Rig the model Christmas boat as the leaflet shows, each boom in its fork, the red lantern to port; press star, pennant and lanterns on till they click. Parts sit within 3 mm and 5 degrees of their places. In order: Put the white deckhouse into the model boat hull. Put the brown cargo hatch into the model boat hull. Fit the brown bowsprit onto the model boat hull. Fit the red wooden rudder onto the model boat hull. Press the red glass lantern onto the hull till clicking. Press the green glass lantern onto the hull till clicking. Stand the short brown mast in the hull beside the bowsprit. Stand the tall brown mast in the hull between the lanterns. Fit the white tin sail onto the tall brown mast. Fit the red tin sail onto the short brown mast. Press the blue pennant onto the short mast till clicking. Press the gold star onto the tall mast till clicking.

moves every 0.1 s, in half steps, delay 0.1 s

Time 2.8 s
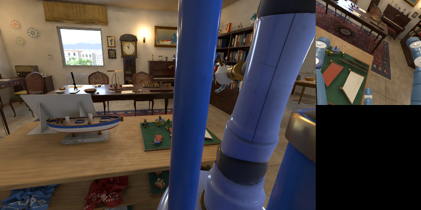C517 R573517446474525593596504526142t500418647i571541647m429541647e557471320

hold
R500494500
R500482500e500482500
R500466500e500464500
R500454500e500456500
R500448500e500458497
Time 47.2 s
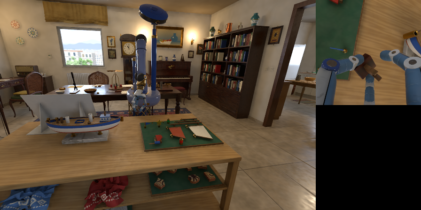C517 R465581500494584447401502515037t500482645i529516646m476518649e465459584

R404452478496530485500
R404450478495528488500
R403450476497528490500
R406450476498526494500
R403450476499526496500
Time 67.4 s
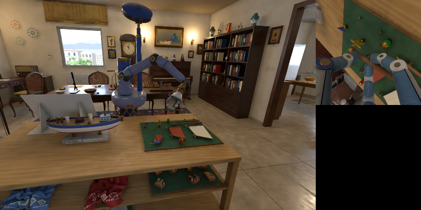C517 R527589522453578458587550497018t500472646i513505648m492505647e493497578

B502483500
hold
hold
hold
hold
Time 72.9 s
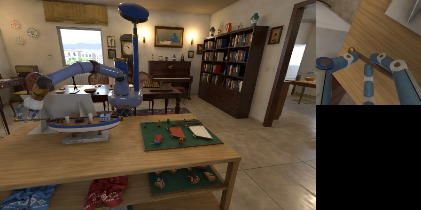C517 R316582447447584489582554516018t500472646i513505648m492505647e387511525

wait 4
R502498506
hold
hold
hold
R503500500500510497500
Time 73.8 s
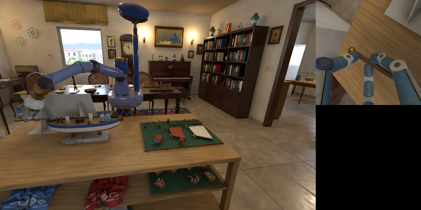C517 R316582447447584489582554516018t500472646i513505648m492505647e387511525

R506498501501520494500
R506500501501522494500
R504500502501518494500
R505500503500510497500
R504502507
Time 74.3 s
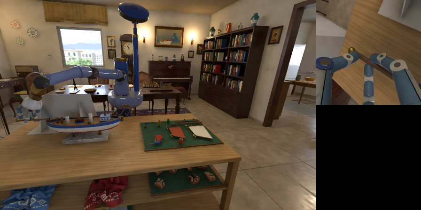C517 R317582446450586497586550503018t500472646i513505648m492505647e383528523

hold
R502500509
hold
hold
hold
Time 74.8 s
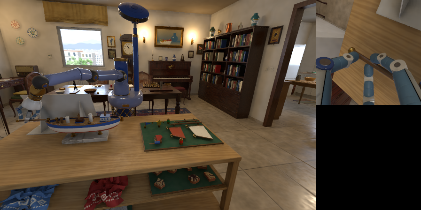C517 R317582446449586498586551503018t500472646i513505648m492505647e383527523

hold
R505498509499502498500
R509498511499504496500e496522498
R512498511501504494500e497532500
R510498510e503512497
R515498509e512476495
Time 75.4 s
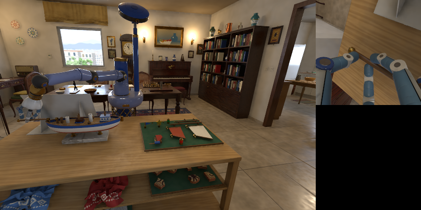C517 R319582447452588499588548501018t500472646i513504648m492505647e383530523

R514498511e515458496
R514500511e516466495
R515498509e516478497
R516498507
R515498509
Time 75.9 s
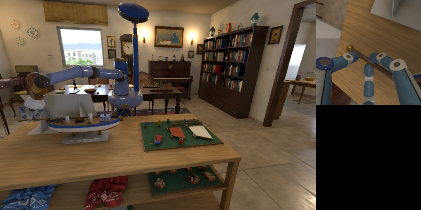C517 R322582448452588499588548501018t500472646i514503648m493506647e387519523

R515498509
R501500504
R495498504
hold
hold
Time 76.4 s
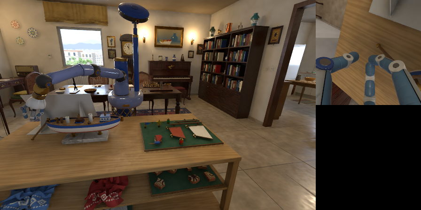C517 R323582448452588499588548501013t500472646i510503647m497506645e388518523

hold
hold
hold
hold
Rt500498501i497501499m502500499
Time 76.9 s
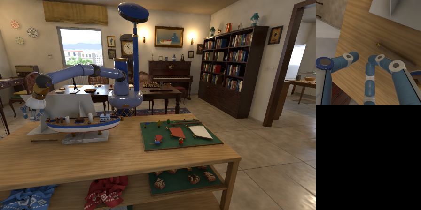C517 R323582448452588499588548501014t500472646i510503647m497506645e388518523

Rt500488504i510508504m489507505
Rt500472505i530520507m466518508
Rt500457501i545527504m444529505
Rt500460497i546527498m445528498
Rt500476496i534520495m462519494
Rt500489497i522513494m480510494
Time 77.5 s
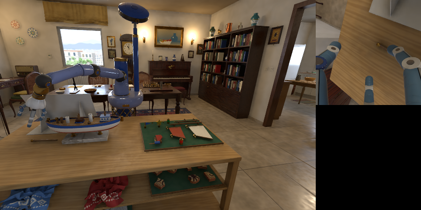C517 R323582448452588499588548501122t500425649i555532652m442535651e388518523

Rt500494498
hold
Rt500498499m499500499
R501492507499504498500t500507500i497498499m504498499
R499470508496510498500t500513500i491495499m509495499
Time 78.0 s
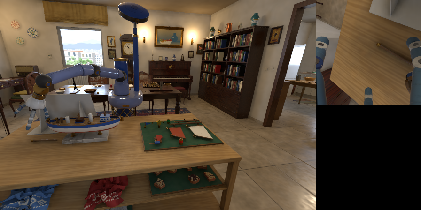C517 R323582448452588499588548501142t500416647i571541647m429541647e388518523

R505454512489524499500t500512500i491495499m510494500
R520454515478546495500t500510500i491495500m510494500
R534460516469562494500t500506500i490494500m510494500
R541470515468570493500t500505500i490494500m510494500
R541474515467572491500t500505500i491494500m510494500
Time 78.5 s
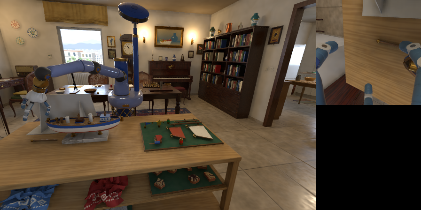C517 R327571450456590500582541459113t500434647i556532647m445532647e391509524

R541478513467574491500t500506500i490494500m510494500
R543478514468574493500t500507500i490494500m510494500
R543480514471572493500t500508500i490495500m510494499
R541480515471574493500t500509500i490494496m510494495
R541478515471574493500t500509500i490494492m511494491
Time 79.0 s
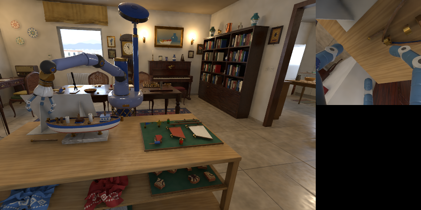C517 R338566452462593501542518411087t500443647i543524647m458524647e397501526

R541478515472574492500t500509500i490494489m511494488
R543478514472574492500t500509498i489494490m510494491
R543480514472576492500t500511492i490495493m509495494
R541482515474576490500t500512489i491495497m509495498
R541484515476574489500t500512488m505497499
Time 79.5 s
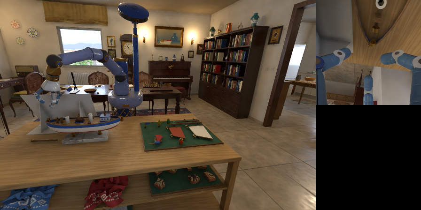C517 R349560455470595499474491404051t500458644i526515634m475514633e404491530

R541488515478576489500t500511493i495497500m505497500
R543492514480576491500t500508497i495497500m504498500
R543494514481576490500t500506499
R544498516483578488500t500505500m502499500
R544502516484578490500t500504500
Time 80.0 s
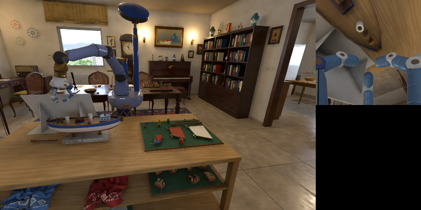C517 R361558459478598498417480448028t500474633i518510633m483510633e412485533

R547506513487578490500t500502499i499499499e536502496
R547508513488578489500t500503498i496498497m504498498e535506495
R545508514490578490500t500504500i500500499m500499500
R545508517491578489500t500502500i498499499m502499499
R547508516491578489500t500500501i502501502m498501501
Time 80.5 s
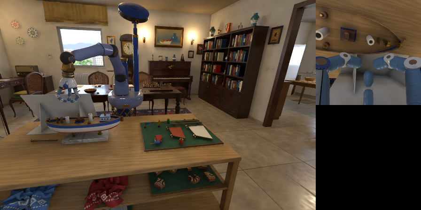C517 R375560462487599498404488527020t500480632i515509631m485509632e423483535

R545508514492578491500t500501500i501501501
R545508514495580491500
R545508514497580490500t500501500
R543508514498574491500
R539506512499566493500
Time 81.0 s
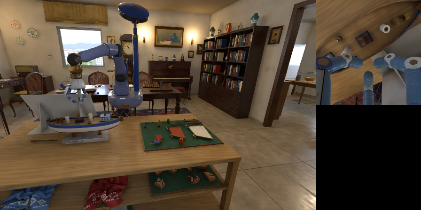C517 R388562466496600499448499585022t500481632i516510632m483510633e431482537

R533504512498558494500
R526504510499544496500
R516502507500530497500
R507502505500514497500
hold
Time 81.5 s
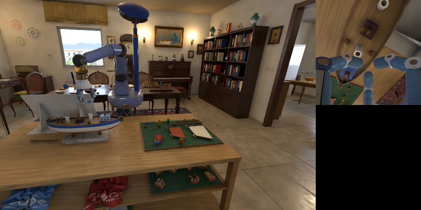C517 R395563468500600499486501599022t500481632i516510632m483510633e435482538

hold
hold
B500499500
B500494500
B500485500
B501476500
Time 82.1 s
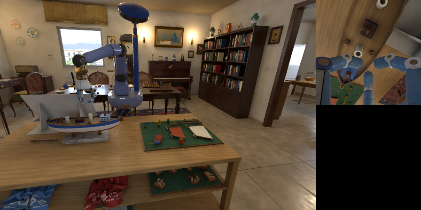C517 R394563468500600499487501599022t500481632i516510632m483510633e432482537

B501469500
B501462500
B501456500
B501450500
B501446500
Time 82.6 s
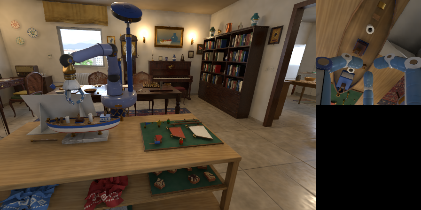C517 R374563463501600499487501599022t500481632i516510632m483510633e411482532

B501443500
B502442500
B502441500
B503442500
R500500500 B504444500
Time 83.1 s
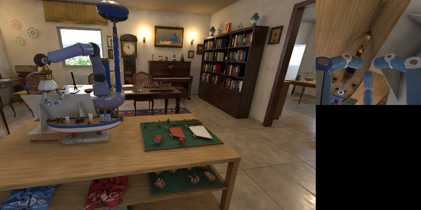C517 R343563457501600499487501599022t500481632i516510632m483510633e380483525

B503449500
B503454501
B502460501
B502467500
B501475500
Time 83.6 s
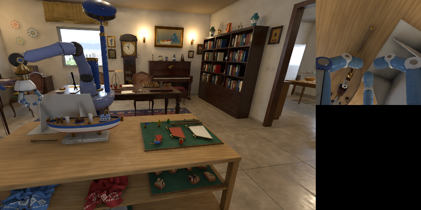C517 R321563451501600499487501599022t500481632i516510632m483510633e361483520

B501483500
hold
hold
hold
hold
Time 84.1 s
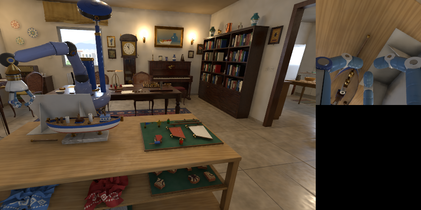C517 R314563449501600499487501599022t500481632i516510632m483510633e353483518

hold
hold
hold
Re485490504
Re468478511
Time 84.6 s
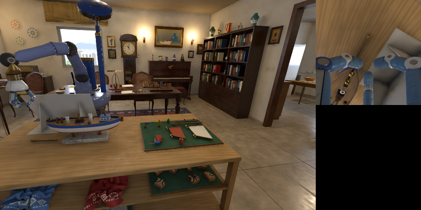C517 R314563449501600499487501599022t500481632i516510632m483510633e352482519

Re459474516
R498500501e456478515
R500500500e457480514
Re458484511
Re458486511
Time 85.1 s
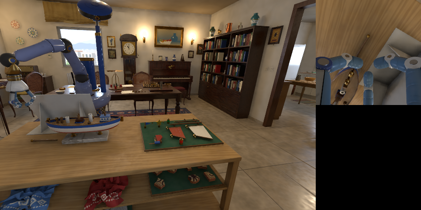C517 R314563449500600499487501599022t500481632i516510632m483510633e341476522

hold
hold
hold
R504524502
R510550502
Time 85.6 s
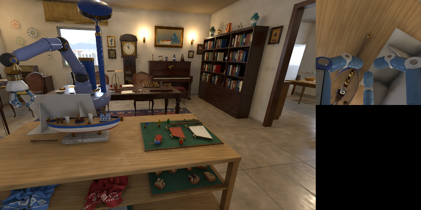C517 R314564449501600499487501599022t500481632i516510632m483510633e338476523

R515570503
R515578503e502520480
R515584503e499524477
R514586504
R514584504
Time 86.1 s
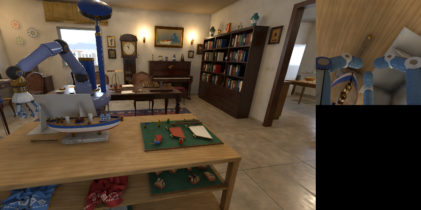C517 R318584450501600500487500599022t500481632i516510632m483510633e339482517

R511584504
R510582502
R508578501500500500500
R507564502
R504548502
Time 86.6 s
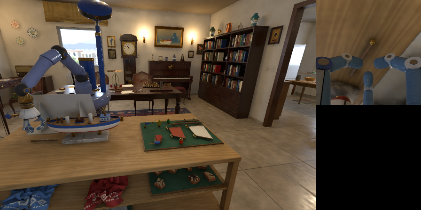C517 R320606451501600500487500599022t500481632i516510632m483510633e340492509

R501524502
hold
R500500500
hold
hold
hold
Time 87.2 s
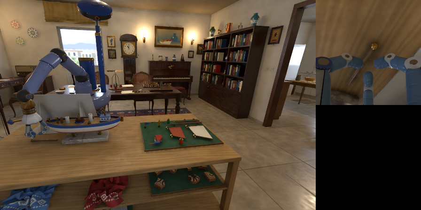C517 R321611451501600500488500599022t500481632i516510632m483510633e339494508

hold
hold
R499500498
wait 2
R502498499
hold
R500500500
R498504501
R500510503
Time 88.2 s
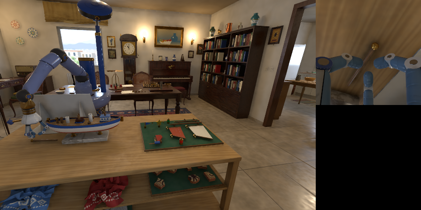C517 R321611450501600500487500599022t500481632i516510632m483510633e339494508

R501512502
R501510502500502500500
R501510502
R503510503
R501510502
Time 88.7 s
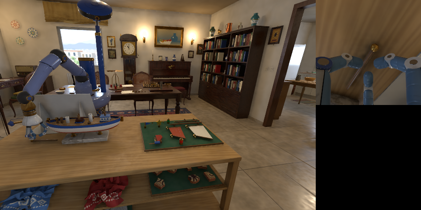C517 R321614451501600500488500599022t500481632i516510632m483510633e340496507

R500510503
R498512501
R500512500
R500510500
R500510500
